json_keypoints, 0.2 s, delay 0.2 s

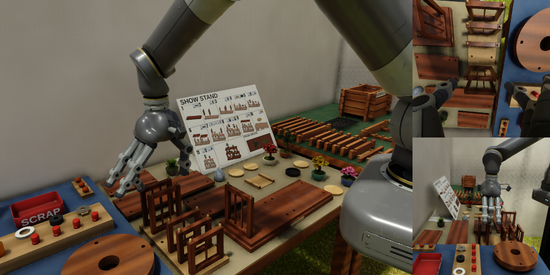R 579 173 170, -1 0 -100, 23 97 0, 103, tips 0 -65 176, 30 124 157, 0 62 178, -30 125 157. Base. Camera 61 625 524, 60 -72 -35, -78 -63 -3
{"arm": {"points": [579.9, 172.4, 289.9, 564.8, 112.9, 169.8, 593.4, 232.6, 169.9], "thumb": [0.0, -64.6, 175.7], "index": [30.3, 124.5, 157.1], "middle": [0.0, 61.8, 177.9], "ring": [-30.3, 124.6, 156.9]}, "base": [0.0, 0.0, 0.000]}

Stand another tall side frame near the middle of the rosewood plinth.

{"arm": {"points": [578.7, 171.6, 285.3, 564.0, 112.4, 165.0, 593.0, 232.1, 165.6], "thumb": [0.0, -64.5, 175.8], "index": [30.3, 123.9, 157.7], "middle": [0.0, 61.6, 177.9], "ring": [-30.3, 124.2, 157.0]}}
